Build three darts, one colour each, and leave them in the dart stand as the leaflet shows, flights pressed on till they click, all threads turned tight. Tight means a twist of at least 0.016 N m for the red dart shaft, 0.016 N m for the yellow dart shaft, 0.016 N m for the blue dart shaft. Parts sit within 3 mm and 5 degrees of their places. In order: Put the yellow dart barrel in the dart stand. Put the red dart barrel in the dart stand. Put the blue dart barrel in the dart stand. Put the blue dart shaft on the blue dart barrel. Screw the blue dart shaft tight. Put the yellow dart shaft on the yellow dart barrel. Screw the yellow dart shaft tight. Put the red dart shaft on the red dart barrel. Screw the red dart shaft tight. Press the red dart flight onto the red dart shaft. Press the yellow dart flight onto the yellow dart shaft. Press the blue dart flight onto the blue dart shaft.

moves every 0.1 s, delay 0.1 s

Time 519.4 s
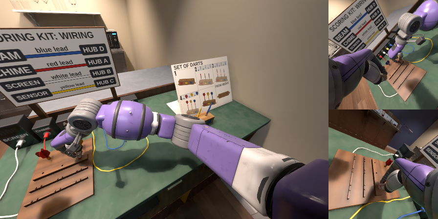C538 R418593305492600500400492503000t515537625i516554626m506544567r490541559e518565308 L407552272500600500512500401000t513462623i519452625m506456568r490459560e383526181 E476538

R500494500
R501488500
R502480501
R506476503 L502501502500500499500
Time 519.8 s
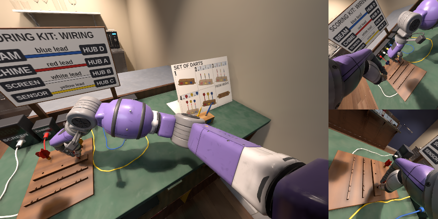C538 R418591305492600500400492503000t515537625i516554626m506544567r490542560e518564309 L407552272500600500512500401000t513462623i519452625m506456568r490459560e383526181 E476538

R519479507500499500500 L515503511500501496500i500497500
R533488512500498501500 L528507522500502492500
R542492515500498501500e540500512 L536509528500502490500e494485531
R543495516500498501500e542499510 L536508527500502490500e496485531
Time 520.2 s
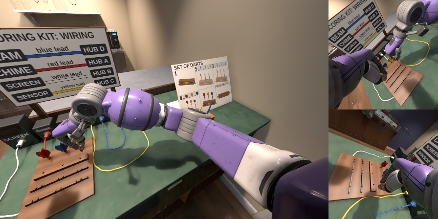C538 R426583308491600501400491502000t515537625i516554626m506544567r490542560e524561313 L413553277506600500510499401000t513462623i519452625m506456568r490459560e382524187 E476538

R542494516500497501500t501507498i501493498 L535508526500502490500
R543495515t501508497i501492497m500500499r500500499 L536509527500502490500
R543494516499498501500t501509497i501491497m500500498r500500498 L536509527501502490500i500498500
R544495516499497501500i502490497m500500497r500501498 L536509527501502490500
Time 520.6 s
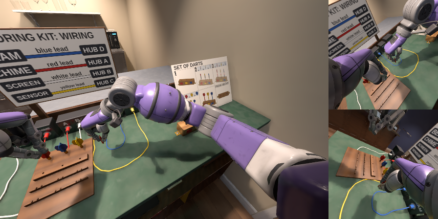C538 R444581314489599501401489499000t515537625i516554626m506544567r490542559e542561316 L429557288521598499507497400000t513462623i519452625m506456568r490459560e381519201 E476538

R544494516500497501500t501510497r500501498 L536509527501502490500e503493535
R543494515500498501500m500501498 L535508527501502490500
R543494516500498501500r500500499 L534508527501502490500
R543495516500498501500 L535509527500502490500
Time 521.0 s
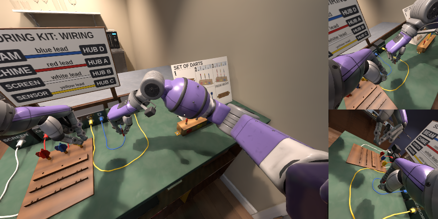C538 R462578321487599500401487495000t515538624i517554626m506544564r490543557e560561314 L445561300534594498504497400000t513462623i519452625m506456568r490459560e382517216 E476538

R542495516500497501500 L535509527501502490500
R543494516t502508497i501492497 L536509527501502490500
R544494516500498500500t502509497i501491497 L536510527501502490500e514507537
R544494516500497501500e534488487 L536509528501502490500e515507535
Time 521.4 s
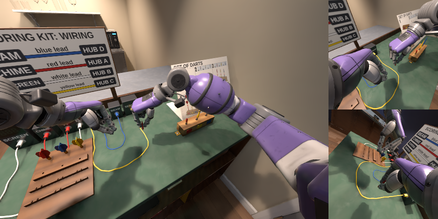C538 R480576328485599500401485492000t515538624i517554626m506545563r490543556e576558310 L460564311548588497500496400000t513462623i519452625m506456568r490459560e386519232 E476538

R543494516i501492497 L535509527501502490500e516511533
R544493516500498501500t502508498 L535509527501502490500e518514533
R543496515499497501500t501507498i500494498m500500501r500500501 L535511527500502490500e519515531
R543495516t501505499i500495499m500499502r500499502 L536509528500502490500
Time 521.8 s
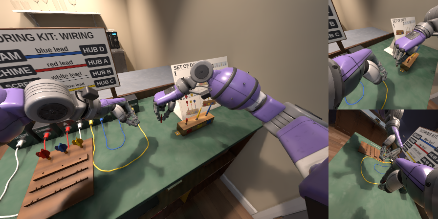C538 R499573334484599500402484489000t515537624i517554626m506545563r490543556e590553304 L476568323560580495496497400000t513462623i519452625m506456568r490459560e393523247 E476538

R543494516500498501500t501506498m500499503 L535508528501501490500
R543495516500498501500t501505499i501494498r500499502 L535510527501501490500
R542495515500498501500m500500502r500500502 L535510527501502490500
R537499513500498500500 L535510528501502490500e529522524
